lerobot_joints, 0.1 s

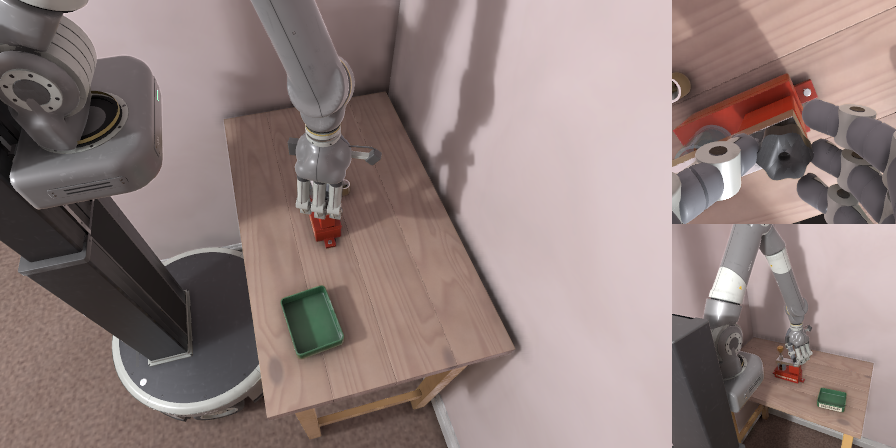R joints 5 29 -11 130 8 25 82, 445 -100 140, 0 0 -100, -45 -90 0, 35, tips 0 -30 176, 30 21 177, 0 28 178, -30 22 177. Torso joints 866. Camera 342 -594 798, 14 54 -83, 97 -25 0
{"j1.pos": 4.7, "j2.pos": 29.5, "j3.pos": -10.7, "j4.pos": 130.3, "j5.pos": 8.4, "j6.pos": 24.8, "j7.pos": 82.4, "grip.pos": 23, "thumb_x.pos": 0.0, "thumb_y.pos": -29.8, "thumb_z.pos": 175.7, "index_x.pos": 30.3, "index_y.pos": 21.0, "index_z.pos": 177.4, "middle_x.pos": 0.0, "middle_y.pos": 28.1, "middle_z.pos": 178.4, "ring_x.pos": -30.3, "ring_y.pos": 21.7, "ring_z.pos": 177.1, "t1.pos": 865.9}

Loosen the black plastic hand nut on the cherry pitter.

{"j1.pos": 4.8, "j2.pos": 29.5, "j3.pos": -10.7, "j4.pos": 130.4, "j5.pos": 8.4, "j6.pos": 24.8, "j7.pos": 82.3, "grip.pos": 13, "thumb_x.pos": 0.0, "thumb_y.pos": -27.8, "thumb_z.pos": 175.7, "index_x.pos": 30.3, "index_y.pos": 20.1, "index_z.pos": 176.7, "middle_x.pos": 0.0, "middle_y.pos": 26.1, "middle_z.pos": 178.4, "ring_x.pos": -30.3, "ring_y.pos": 21.1, "ring_z.pos": 177.4, "t1.pos": 865.8}
